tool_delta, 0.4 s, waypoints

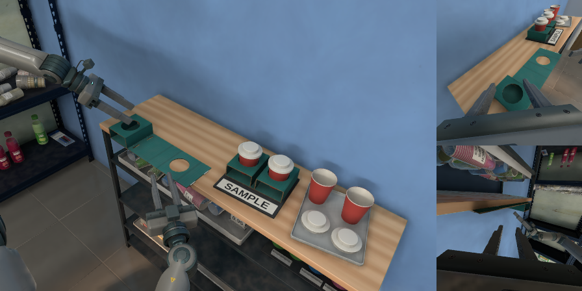R -128 675 672, -32 -14 94, -94 -4 -33, 36. L -274 628 938, 76 64 10, 13 0 -99, 77. Base. Camera 724, 4 63 78, 100 -6 0

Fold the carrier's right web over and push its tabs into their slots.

R518487488543477576490 L500500500 B500500500
